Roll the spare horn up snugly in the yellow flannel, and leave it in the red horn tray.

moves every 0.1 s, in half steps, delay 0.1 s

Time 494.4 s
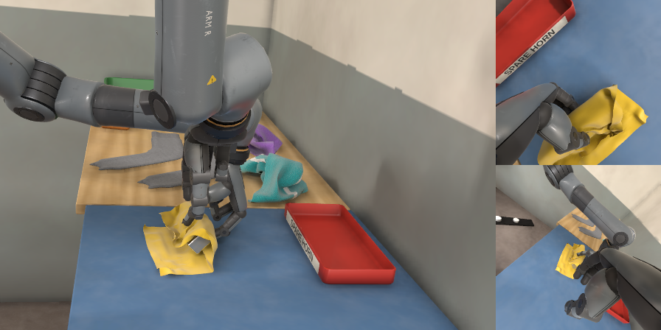C518 R491576446499600501488499599041t517518624i526575624m506575624r487540567e481464362 L491613509433573489428432489024t515477624i525436626m506436626r486458556e416560518

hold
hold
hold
L500498500
L504502500501500503500
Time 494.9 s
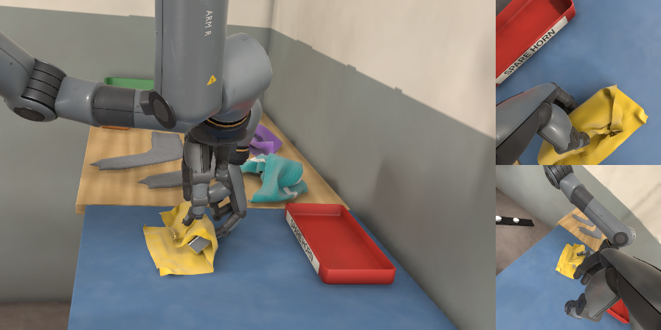C518 R491576446499600501488499599041t517518624i526575624m506575624r487540567e481464362 L491613509433573489428432489024t515477624i525436626m506436626r486458556e416560518

L508508501500500504500
L511510500498500506500
L511508500498500504500
hold
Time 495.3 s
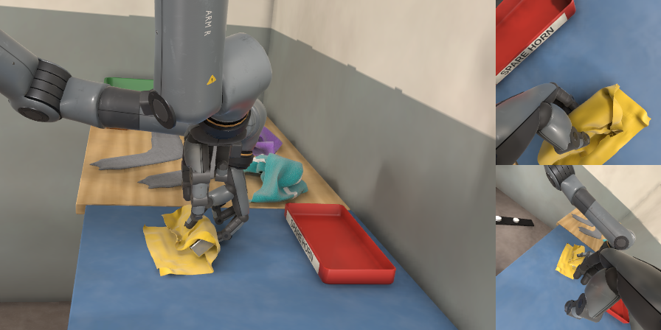C518 R491576446499600501488499599041t517518624i526575624m506575624r487540567e481464362 L493615509431571489430430489024t515477624i525436626m506436626r486458556e419559516

L502500501
hold
hold
Li499517495
